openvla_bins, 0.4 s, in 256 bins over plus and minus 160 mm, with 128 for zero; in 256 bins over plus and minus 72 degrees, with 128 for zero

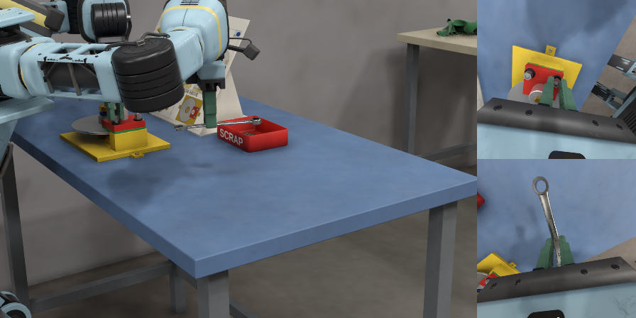R -55 -75 1526, 3 95 31, 19 30 -93, 13. L -272 -100 1743, 2 95 31, -82 20 -54, 12. Base. Camera 533, -2 -95 -31

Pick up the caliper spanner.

128 128 128 128 128 128 0 128 128 128 128 130 129 0 128 128 128
